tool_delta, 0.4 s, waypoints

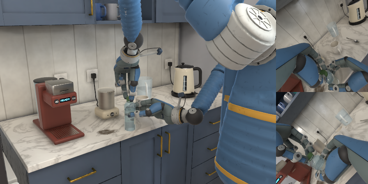R -35 449 1204, -98 14 -13, -13 0 99, 50, tips 27 34 198, 36 111 200, 7 111 200, -21 110 194. L -43 361 1202, -1 100 -1, 33 -1 -94, 22, tips 25 -48 198, 42 -96 200, 11 -97 200, -18 -69 90. Camera 545, 0 28 96, 100 1 0

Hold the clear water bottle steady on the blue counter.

R499499502500500500485t498519496i500489498m500494499r500497499 L499501501502501594485t501480495i498509497m499510496r500500500
